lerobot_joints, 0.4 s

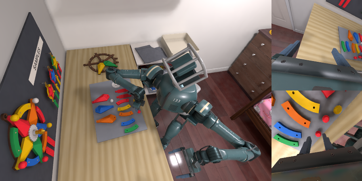R joints 90 46 -76 141 -78 99 163, 265 -141 80, -1 0 -100, -92 -40 1, 38. L joints 110 94 -84 128 -76 61 -169, 413 294 213, 63 -45 -64, -49 -86 12, 110. Torso joints 257. Base. Camera 699 227 1077, -43 -41 -81, -73 68 5
{"right_j1.pos": 90.4, "right_j2.pos": 45.7, "right_j3.pos": -75.9, "right_j4.pos": 141.0, "right_j5.pos": -77.9, "right_j6.pos": 98.6, "right_j7.pos": 163.0, "right_grip.pos": 35, "left_j1.pos": 110.0, "left_j2.pos": 93.5, "left_j3.pos": -84.0, "left_j4.pos": 128.0, "left_j5.pos": -75.9, "left_j6.pos": 60.8, "left_j7.pos": -168.7, "left_grip.pos": 100, "t1.pos": 256.8, "forward.pos": 0.0, "left.pos": 0.0, "turn_left.pos": 0.0}

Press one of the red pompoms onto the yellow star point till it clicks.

{"right_j1.pos": 89.7, "right_j2.pos": 42.8, "right_j3.pos": -78.4, "right_j4.pos": 141.2, "right_j5.pos": -80.5, "right_j6.pos": 96.8, "right_j7.pos": 166.0, "right_grip.pos": 35, "left_j1.pos": 110.0, "left_j2.pos": 93.5, "left_j3.pos": -84.0, "left_j4.pos": 127.9, "left_j5.pos": -75.9, "left_j6.pos": 60.8, "left_j7.pos": -168.8, "left_grip.pos": 100, "t1.pos": 256.9, "forward.pos": -0.1, "left.pos": 0.0, "turn_left.pos": 0.0}
